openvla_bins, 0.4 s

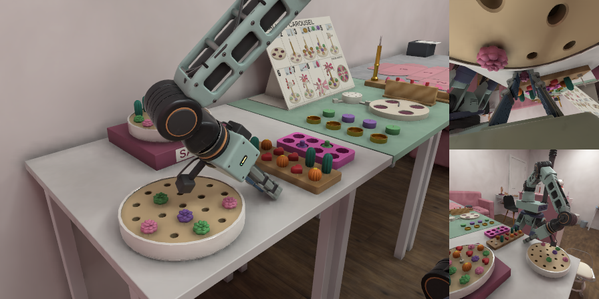R 80 71 694, 54 45 71, -66 -30 69, 25. Camera 377, -2 -91 -41

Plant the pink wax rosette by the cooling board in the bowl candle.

123 118 122 120 124 136 37
